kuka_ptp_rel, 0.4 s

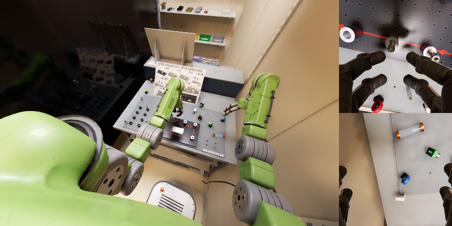R joints 0 35 34 47 112 157 22, 640 -200 201, 0 0 -100, 0 100 0, 126, tips 18 -74 147, 18 74 147, -18 74 147, -18 -74 147. L joints -1 9 54 45 129 137 57, 579 187 111, 1 -1 -100, -30 95 -1, 27, tips 18 22 147, 18 -21 146, -18 -20 146, -18 20 146. Torso joints 788. Base. Camera 104 28 767, 56 24 -80, 39 -92 0

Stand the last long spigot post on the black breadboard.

R: PTP_REL {A1 0.01, A2 -0.07, A3 0.08, A4 0.01, A5 -0.03, A6 0.04, A7 -0.04}
L: PTP_REL {A1 9.83, A2 4.28, A3 0.76, A4 -8.00, A5 3.77, A6 -5.42, A7 -33.22}
L: GRIP(27.7)
